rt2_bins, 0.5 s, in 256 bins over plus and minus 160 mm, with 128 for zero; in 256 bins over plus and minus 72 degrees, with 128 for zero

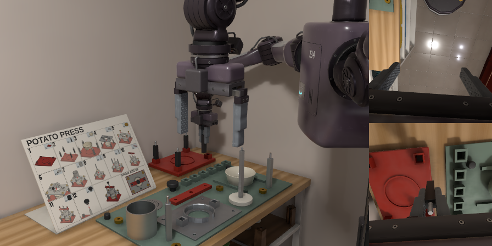R 375 -634 121, 0 0 -100, -76 65 0, 15. L 377 278 423, 0 0 -100, -78 62 0, 110. Base. Camera 393 926 615, 4 -96 -26, -100 -4 -1

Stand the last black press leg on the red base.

0 115 88 117 128 128 128 255 128 128 128 128 128 128 0 128 128 128
